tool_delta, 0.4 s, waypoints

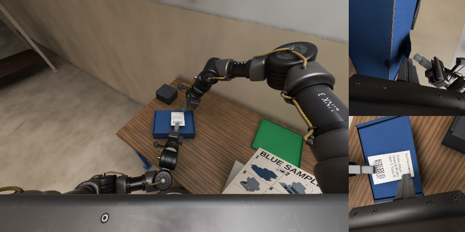R 56 580 468, -37 93 -1, -3 1 100, 0. L 16 607 374, 20 17 96, 2 -99 17, 0. Base. Head 0 54. Camera 711, 0 81 59, 100 0 0

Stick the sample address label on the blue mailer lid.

R521498539499500502500 L499489499500500500501 B500500500 E499500
